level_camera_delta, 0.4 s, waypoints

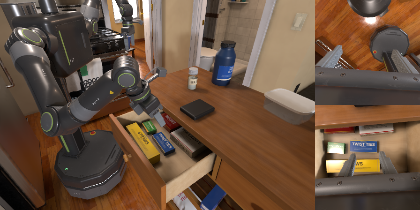R -10 360 457, 35 91 22, 56 -1 -83, 51. L -190 298 1164, 0 100 0, -19 0 -98, 110. Camera 528, -1 56 83, 100 2 0

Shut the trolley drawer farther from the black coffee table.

R385550436515500480500 L499500499500500500500
